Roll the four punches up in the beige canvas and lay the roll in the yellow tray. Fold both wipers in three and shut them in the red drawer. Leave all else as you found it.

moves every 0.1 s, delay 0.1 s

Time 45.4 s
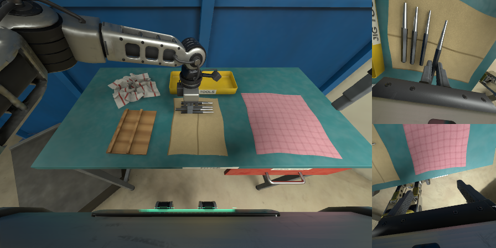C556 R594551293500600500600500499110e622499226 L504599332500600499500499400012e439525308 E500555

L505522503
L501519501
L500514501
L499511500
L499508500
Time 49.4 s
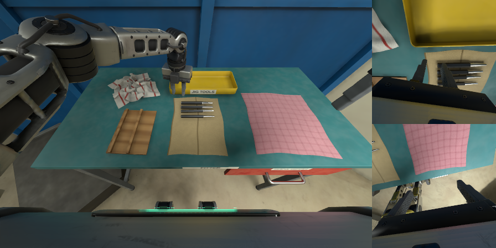C556 R594551293500600500600500499110e622500226 L491601361500600500597500477035e444530308 E500555

L498514502500485500500
L499514501500486500503
L500513501500491500500
L501512500500496500500
L500507500
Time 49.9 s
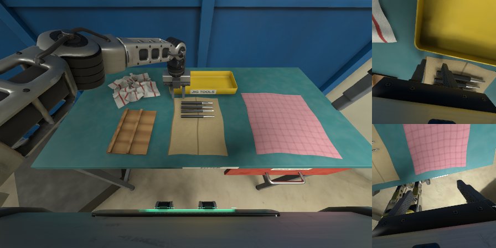C556 R594551293500600500600500499110e622499226 L490609362500600499600500499038e447534308 E500555

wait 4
L500500500
R500500501
R501502502501501502500
R503505504501503504500
R504507507501505506500e507516501
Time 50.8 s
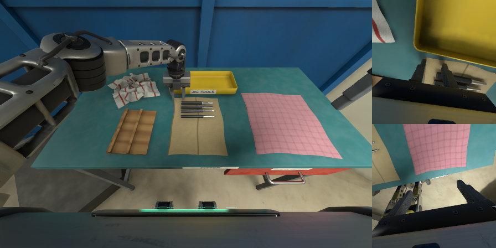C556 R594552293499600501600501498110e622500226 L490610362500600500600500499038e447535308 E500555

R504510510502506508500e509524503
R503514513502506510500e509527504
R502517515501507511500e508528508
R500520518501507512500e508533510 L500500500
R497524521500507513500e507536515
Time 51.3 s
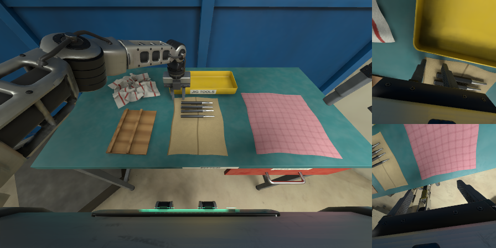C556 R596558299483599504598517488110e626512228 L490610362500600500600500499038e447535308 E500555

R493528524499506514500e506539520
R487530527498505513500
R480531530498504512500e499539531
R473533532497502511500e494534536
R467531534496500509500e489530543
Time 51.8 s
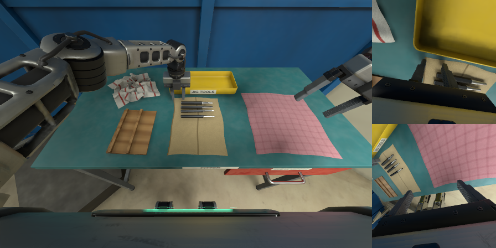C556 R590573312460592505589540477110e628533240 L490610362500600500600500499038e447535308 E500555

R460530534495498506500e485525546
R456528533496496503500e480519550
R453524532496495500500e476512550
R453520530497494496500e472506550
R455516529498493493500e469500548
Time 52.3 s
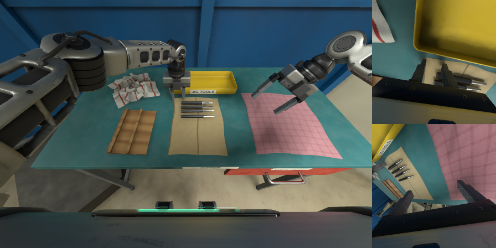C556 R569588330452587494586546478110e619545265 L490610362500600500600500499038e447535308 E500555

R458513527500493491500e468493544
R462509525501493489500e467487540
R467505523502494488500e467483535
R473502522504494487500e467481531
R478499522505495487500e467480527
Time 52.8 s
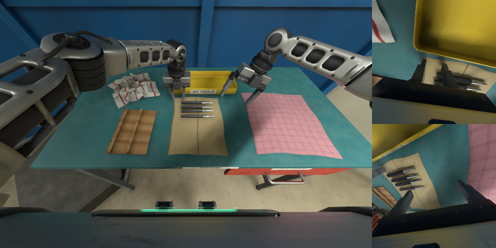C556 R549594343467593488594532488110e601541289 L490610362500600500600500499038e447535308 E500555

R483496520506496487500e470479522
R487494518506497488500e475481515
R491494516506497489500e477484513
R493494514505498491500e480486510 Le500499500
R496495511504499493500e485490507
